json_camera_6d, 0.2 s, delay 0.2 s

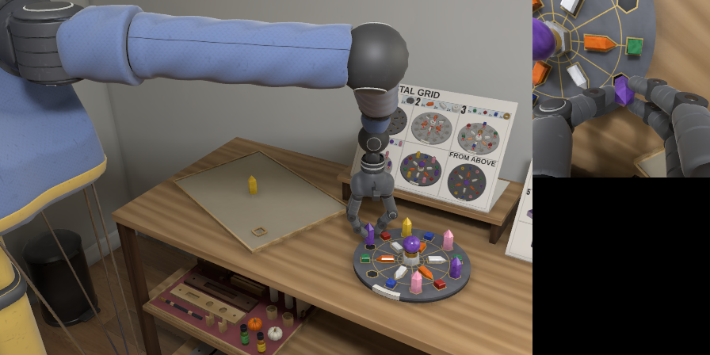R 281 134 1573, 6 88 47, -99 1 11, 13, tips 0 -18 176, 15 18 178, -15 19 178. Base. Camera 981, -7 -87 -48
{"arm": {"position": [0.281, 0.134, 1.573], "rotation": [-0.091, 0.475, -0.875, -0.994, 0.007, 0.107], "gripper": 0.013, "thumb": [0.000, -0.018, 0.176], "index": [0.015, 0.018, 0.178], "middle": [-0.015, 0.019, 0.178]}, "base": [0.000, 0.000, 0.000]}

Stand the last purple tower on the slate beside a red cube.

{"arm": {"position": [0.282, 0.141, 1.578], "rotation": [-0.089, 0.479, -0.873, -0.994, 0.013, 0.109], "gripper": 0.000, "thumb": [0.000, -0.009, 0.173], "index": [0.015, 0.011, 0.176], "middle": [-0.015, 0.013, 0.175]}, "base": [0.000, 0.000, 0.000]}
